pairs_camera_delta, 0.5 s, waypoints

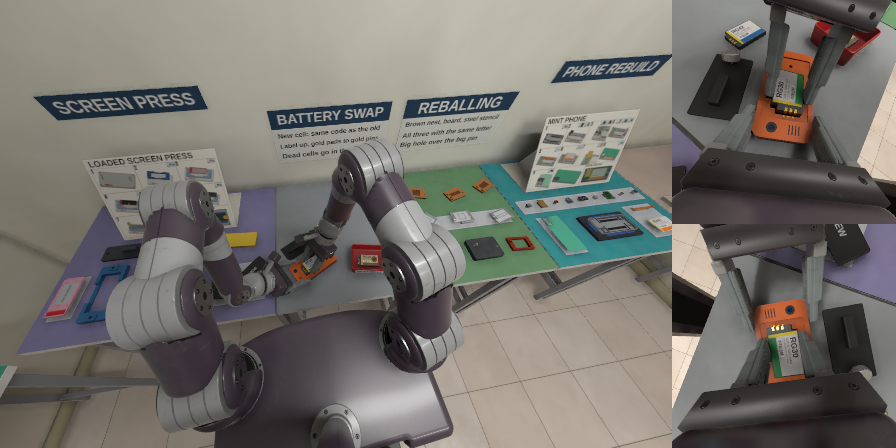R -88 134 758, -40 72 57, -63 -67 40, 42. L -124 165 754, 59 -2 80, 63 63 -45, 77. Base. Camera 731, 0 -58 -81

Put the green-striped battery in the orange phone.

R: position x=-4 y=+2 z=+3 rotation rx=-0.8 ry=+3.3 rz=-2.1 grip=-10 | L: position x=-1 y=+0 z=+0 rotation rx=+0.0 ry=-0.1 rz=-0.3 grip=-10 | base forward=+0 left=+0 turn_left=+0.0
